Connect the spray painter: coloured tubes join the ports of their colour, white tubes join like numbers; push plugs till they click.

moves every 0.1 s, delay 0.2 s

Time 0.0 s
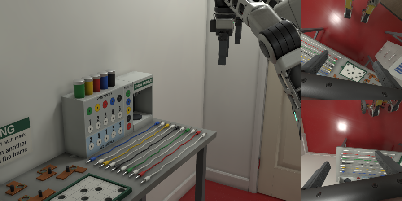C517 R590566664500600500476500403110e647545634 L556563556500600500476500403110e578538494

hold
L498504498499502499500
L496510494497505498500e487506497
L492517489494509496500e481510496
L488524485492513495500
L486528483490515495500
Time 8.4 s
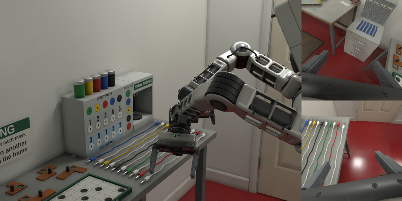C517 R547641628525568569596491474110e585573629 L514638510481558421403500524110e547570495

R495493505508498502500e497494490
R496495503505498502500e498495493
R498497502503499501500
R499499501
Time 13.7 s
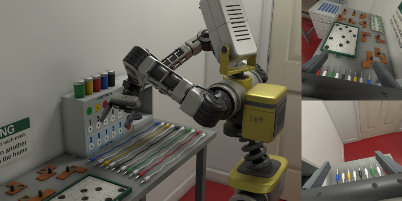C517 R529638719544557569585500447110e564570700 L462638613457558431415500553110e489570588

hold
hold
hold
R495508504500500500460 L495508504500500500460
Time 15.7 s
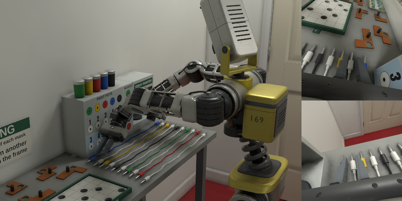C517 R514676731545558568584500445019e551606697 L447675626456558431416500554019e491611603

R498515501500497500500 L497515502
R498519501 L498519502499500500500e510523505
R499517501e500518498 L499518501e509522503
R500513500e502516499 L500513500e506515501
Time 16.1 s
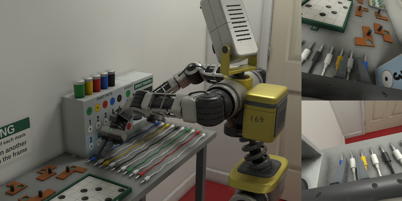C517 R513682731543557570585500448019e550609696 L446682627456557431416500554019e493616605

R500507501 L500507501
R500503500 L500503500
R500501500
hold
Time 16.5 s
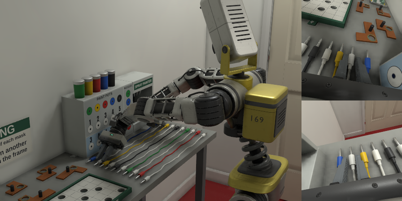C517 R513684732543558570585500447019e550614696 L446684627456557431416500554019e495621605

hold
R500500500500500500481 L500500500500500500481
hold
hold
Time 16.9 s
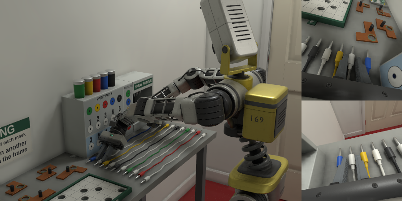C517 R513684732543558570585500448014e550614696 L446684627456557431416500554014e495621605

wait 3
R502488499500499500500 L502488499500501500500
R504475497500497500500 L504476498500502500500
R508470493500495500500 L509470496501506500500
R512473489500492500500 L515472493501509500500
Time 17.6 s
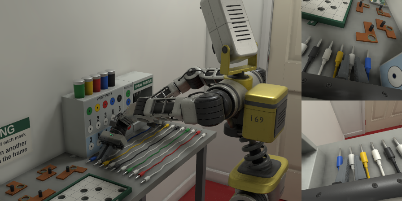C517 R514679731541558571586500449013e552609699 L447680626454557432417500556013e491616603

R514474488501490501500 L517473492501511501500
R514476486501486501500e520471515 L518477492501514501500
R513480485501483501500e519473512 L519481494501517501500
R509482484501482501500 L518484497502519502500
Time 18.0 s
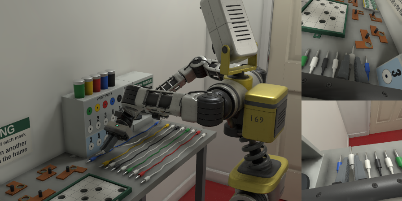C517 R519669727531557576592502461013e560598706 L452670624445558440425498567013e483601593

R505483484500482502500 L516487501502519502500
R500484483500482502500 L514490505502518502500e499481493
R497484481500482502500 L514492507503518502500
R493484479500482502500 L514494510503518501500
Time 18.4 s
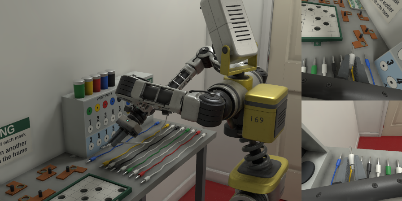C517 R522662720508557582599505487013e567589710 L460663623429557459447494584013e481592587

R490483476500481503500 L514496512504518501500
R487482474500481503500 L514498516504519501500
R485482471499482502500 L514500517504519501500
R482482469499482502500 L515501519504519501500
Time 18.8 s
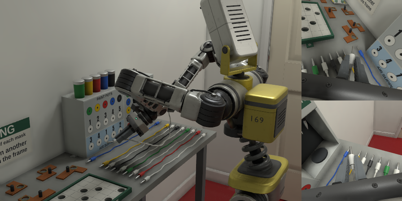C517 R519655710484557581599508514013e570583710 L466661628420557483471488595013e481588586

R481483468499481503500e497486493 L516503521504518500500
R480485467499481503500e495486491 L516503522504518500500
R478486466499482502500e494489492 L516504523504519500500
R477488464499482502500e493493492 L517505525504519499500
